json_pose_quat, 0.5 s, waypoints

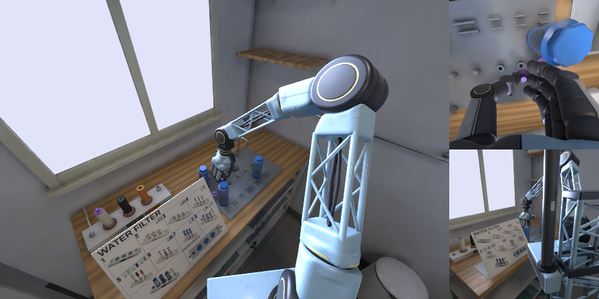R 629 145 929, -4 9 -100, -48 87 10, 10, tips 0 -19 175, 30 14 177, 0 15 178, -30 10 177. Base. Camera 25 194 1637, 76 -8 -64, -10 -99 0
{"arm": {"position": [0.629, 0.145, 0.929], "rotation": [0.011, 0.250, -0.967, -0.047], "gripper": 0.010, "thumb": [0.000, -0.019, 0.175], "index": [0.030, 0.014, 0.177], "middle": [0.000, 0.015, 0.178], "ring": [-0.030, 0.010, 0.177]}, "base": [0.000, 0.000, 0.000]}

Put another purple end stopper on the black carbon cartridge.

{"arm": {"position": [0.613, 0.216, 1.016], "rotation": [0.012, 0.272, -0.961, -0.048], "gripper": 0.000, "thumb": [0.000, -0.017, 0.175], "middle": [0.000, 0.012, 0.177], "ring": [-0.030, 0.011, 0.177]}}
